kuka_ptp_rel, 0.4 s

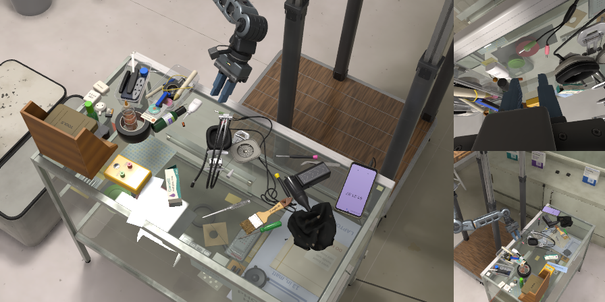R joints -54 36 -88 99 4 -86 -105, 154 554 77, 13 56 -82, -95 30 6, 25. Torso joints 436. Camera -490 1466 1495, 31 -45 -84, -84 -54 -2

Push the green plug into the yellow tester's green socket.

PTP_REL {A1 -7.01, A2 -1.93, A3 6.55, A4 -3.32, A5 -3.16, A6 -10.36, A7 12.04}
